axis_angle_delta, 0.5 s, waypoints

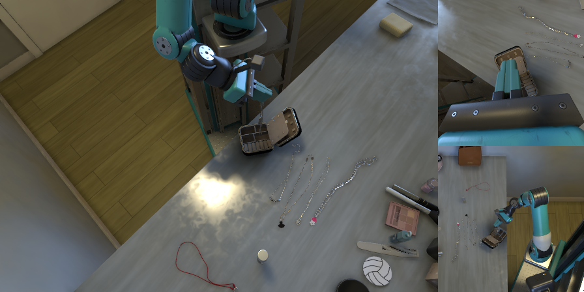R 546 -149 1039, 38 71 -60, 88 -47 0, 0. Camera 944 -365 1637, -46 8 -89, 36 93 -10

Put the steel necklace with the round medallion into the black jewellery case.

position: 0.0 -0.1 -13.2
